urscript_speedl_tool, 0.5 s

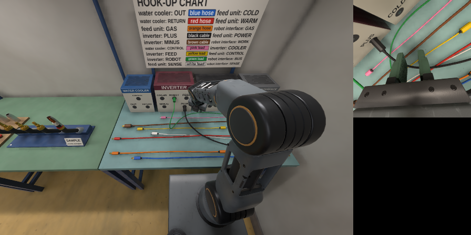R 129 485 482, 19 92 36, 87 1 -48, 24. Base. Camera 628, 0 76 65, 100 0 0

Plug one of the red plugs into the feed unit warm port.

speedl(in_tool([-0.001, 0.201, 0.052, -0.26, -0.01, 0.63]), a=5)
rq_move(189)
set_base([0.000, 0.000, 0.000])
